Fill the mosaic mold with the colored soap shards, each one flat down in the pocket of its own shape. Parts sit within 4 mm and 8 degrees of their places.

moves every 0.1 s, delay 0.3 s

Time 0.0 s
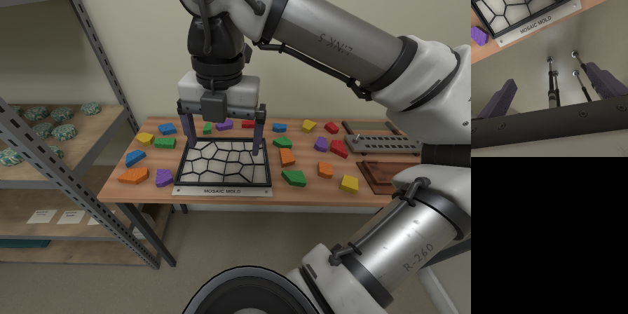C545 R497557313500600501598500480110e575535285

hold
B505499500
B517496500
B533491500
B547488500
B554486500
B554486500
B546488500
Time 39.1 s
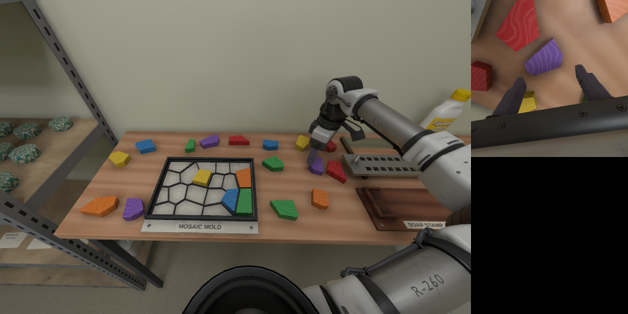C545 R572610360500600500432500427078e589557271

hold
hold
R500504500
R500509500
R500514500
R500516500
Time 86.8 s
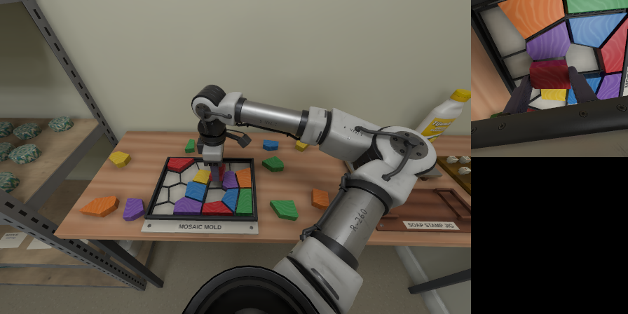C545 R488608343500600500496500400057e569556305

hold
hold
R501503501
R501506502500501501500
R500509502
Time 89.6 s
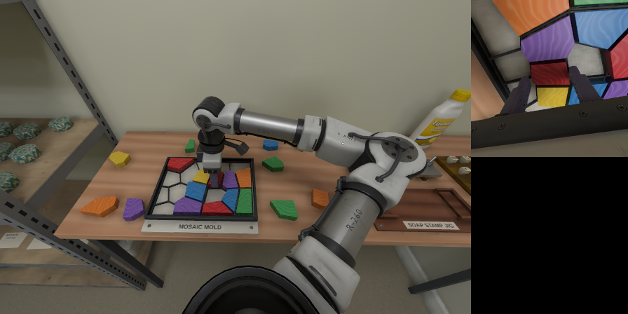C545 R487614342498600500497500400062e571559305

R554497474499533499500e532499440
R554499474499534499500
R554500474499534499500
R553502476500532499500
R549505478500529499500
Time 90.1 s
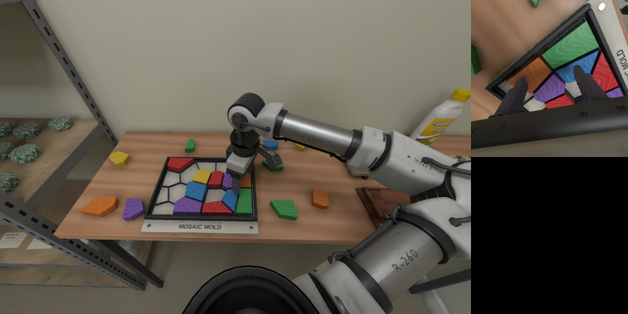C545 R511608331499600500451500413073e585556280

R538507482499523500500
R525508488499515500500
R513506494500508499500
R505503498
R501501500500501500500
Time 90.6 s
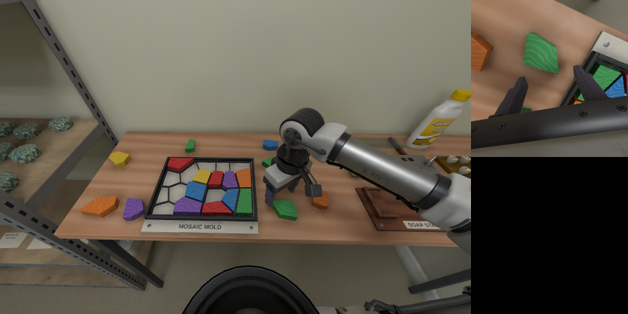C545 R536610319499600500413500450073e593557250

hold
hold
hold
R500503500
R500507501
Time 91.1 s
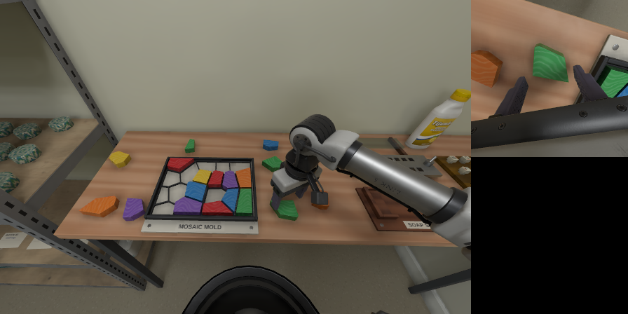C545 R539611317500600500410500457073e594557246

R500512501
R500514501
R500513500
R500510500
R500506500
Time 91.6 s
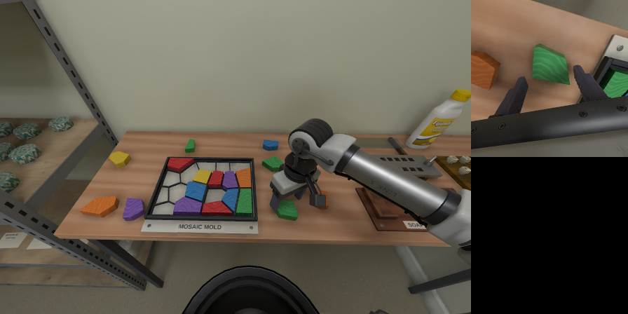C545 R539614318500600500410500457073e594559246

R500504500
hold
hold
hold
R500500500500500500484
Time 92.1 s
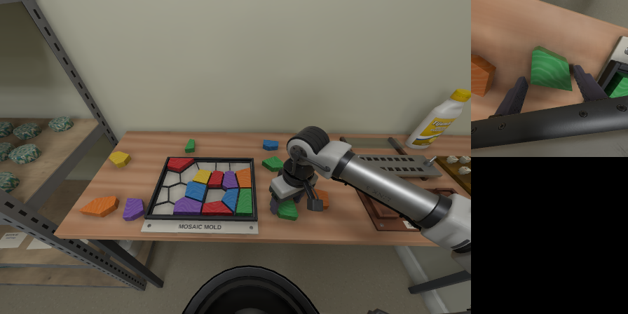C545 R539619318500600500410500457073e594561246

hold
hold
hold
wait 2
R500496500
R500490500
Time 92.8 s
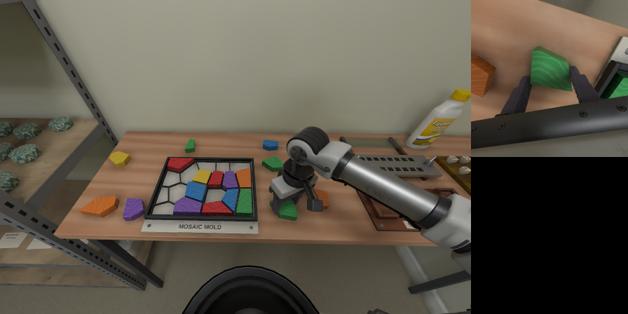C545 R539619318500600500410500457060e594561246

R496482503
R489474508
R477473516
R465479524
R457487530500501500500
R454492532
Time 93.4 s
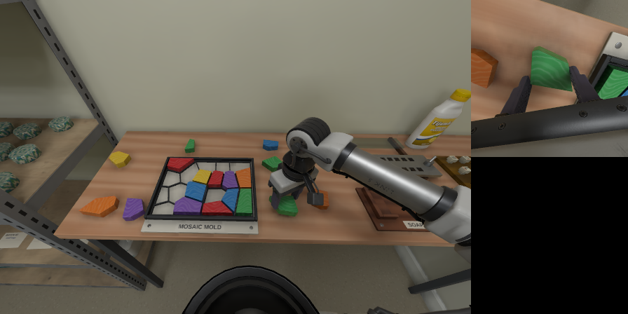C545 R537612319500600500410500457060e593557249

R454494532500501500500
R454496531
R454498532
R453499532501501500500
R453500532
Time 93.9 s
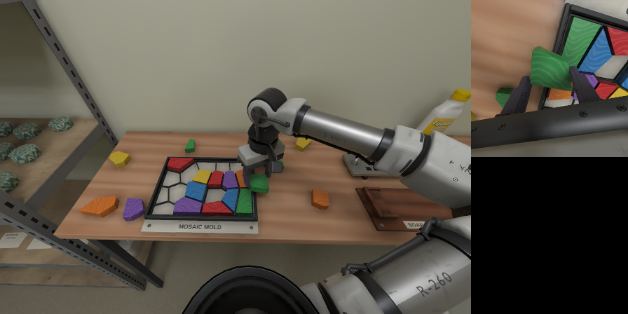C545 R516605334500600500409500458060e585548275

R454501532
R456503531
R459506528
R467507522501501500500
R479508515
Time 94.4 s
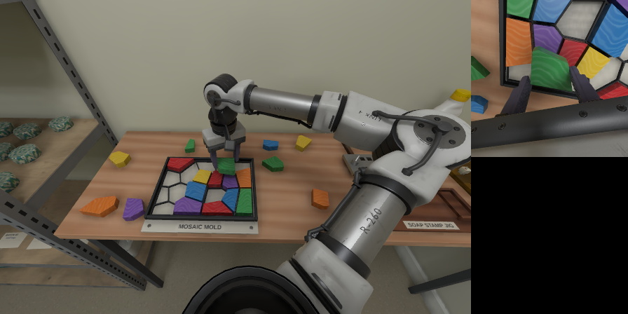C545 R493605350500600499409500459060e568545301

R490507508
R497506503
hold
hold
hold
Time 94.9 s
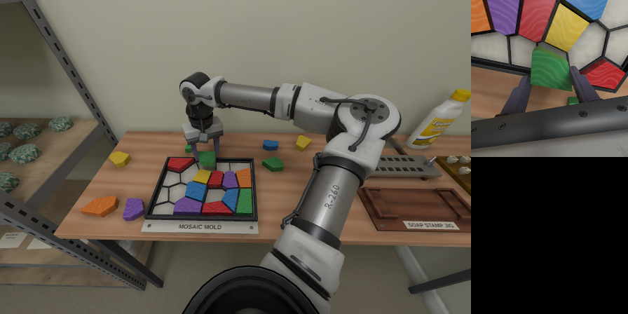C545 R478608360500600500409500459060e555546313

R499503499499500501500
R498507499
R499511499
R499512499499499500500
R500511499
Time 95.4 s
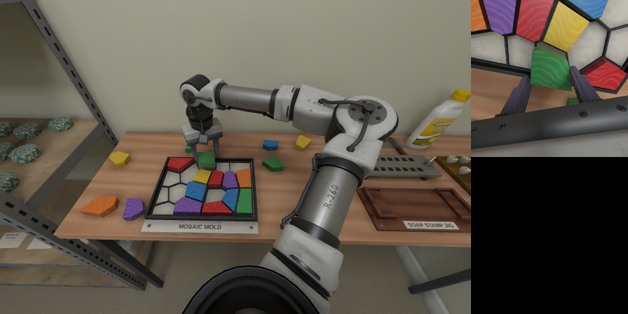C545 R478610360499600499409499459060e556547314

R500509500e500508503
R500507500
R500506500
R500505500
R500503500
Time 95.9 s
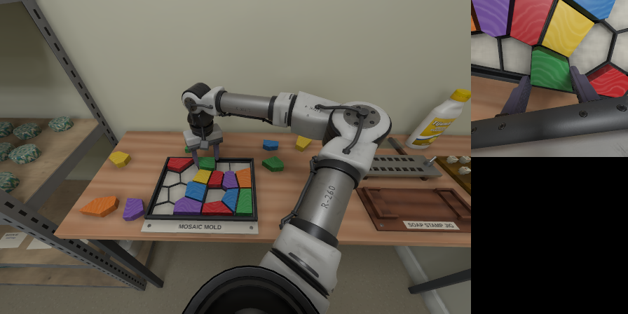C545 R478615360499600498409499459060e556550315

hold
R500501500
hold
hold
R500501500500500500510
R500501500500500500506
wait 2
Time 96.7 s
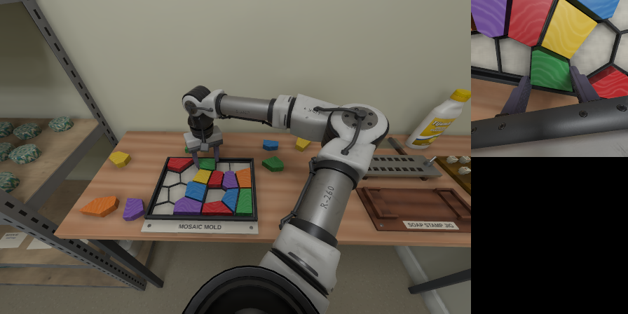C545 R478617360500600499409499459060e556551315

R500498500
R500491500
R491484501500505500500
R475480503500513500500
R458483505500521500513
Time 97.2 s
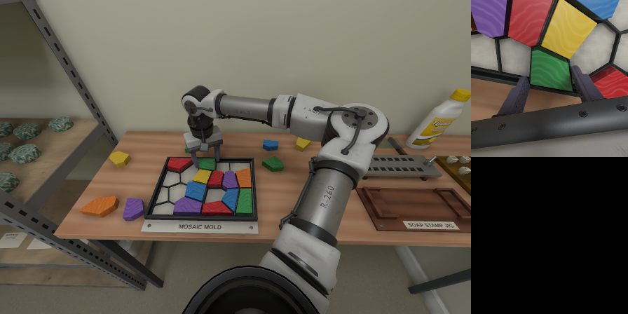C545 R478616360500600499409499459066e556551315

R448487506500526500500
R443491507501529500500e453504524
R442494507501530500500e451509523
R441497507500530500500
R442498507500530500500
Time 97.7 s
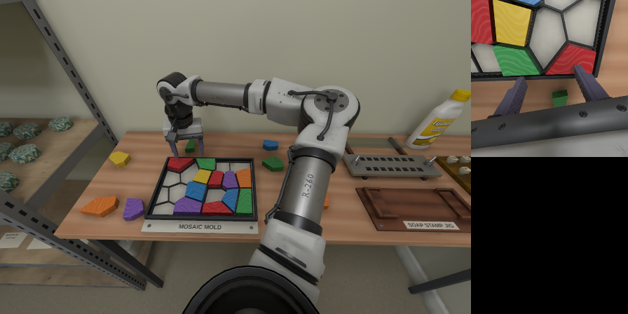C545 R460608362500600499401499488079e544546320

R441498506501530500500
R442500507501530500500
R441501507501530500500
R442502507501530501500
R444504507501528501500
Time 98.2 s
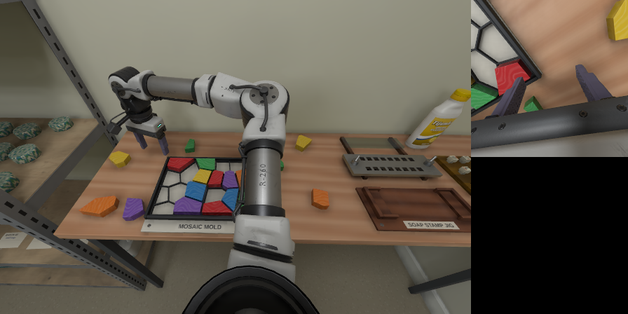C545 R430607365500600499409500540079e516547329

R448506507501526501500
R458508506501521500500
R473509504501514500500
R488507503500508500500
R496503501
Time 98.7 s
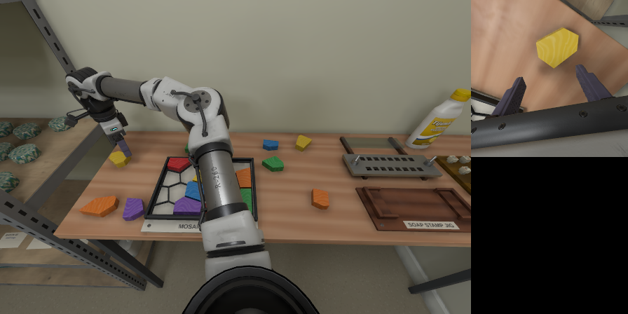C545 R402609368500600500439500579079e486550329

hold
hold
hold
R501505499
R501510498
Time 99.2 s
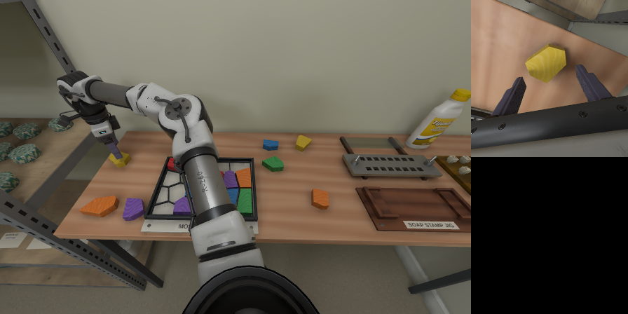C545 R397611369500600500447500585079e477553327

R501515498
R500517498
R500516499
R500513499
R500508500
R500505500500500500485
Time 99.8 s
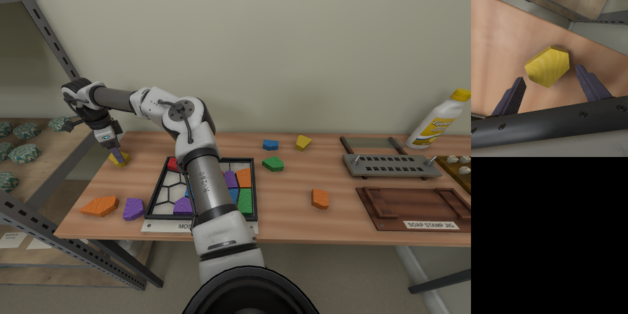C545 R398617368500600500447500585079e478555328

hold
hold
hold
hold
hold
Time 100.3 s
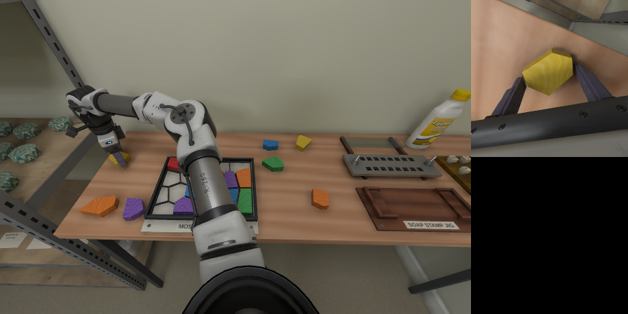C545 R398621368500600500447500585079e479557329

R500498500
R500493500500500500496
R501485499500498500500
R508477495500491500500
R516472489500483500500
R527476483500472500500
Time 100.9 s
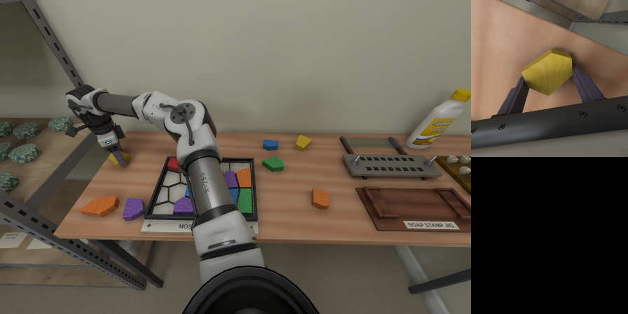C545 R398620368500600500447500585067e479556329

R534484478500464500500
R538491476500460500500
R538493475499459499500
R538496475499459499500
R538497475499459499500
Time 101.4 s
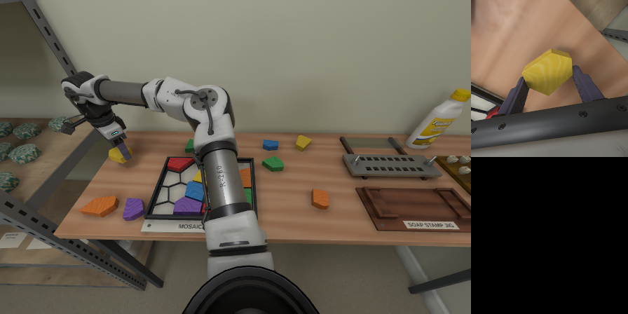C545 R405609363500600501424499565067e492549330

R538499476499458499500
R538499476499458499500
R538501475499459500500
R538501475499459500500e541510495
R538502476499459500500e539513494
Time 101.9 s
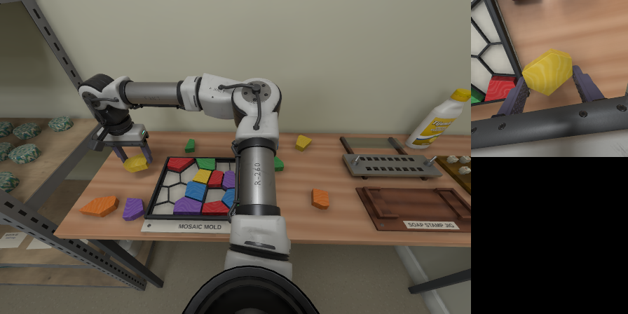C545 R426606350500600500400500492067e514546329

R537503476500459499500
R535505477500462500500
R531506480499466500500
R522507486499475500500
R513508491499485499500
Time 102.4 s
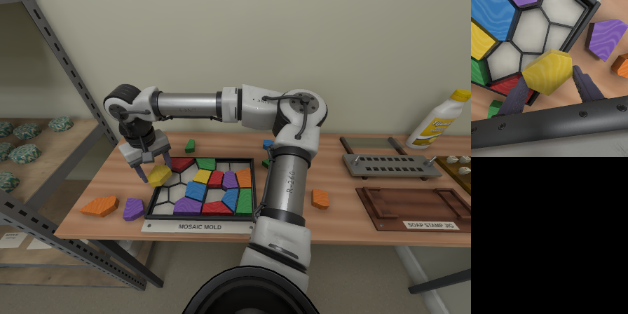C545 R443606339500600500426500433067e535551326

R506506496500493499500
R502504499
R500502500
hold
hold
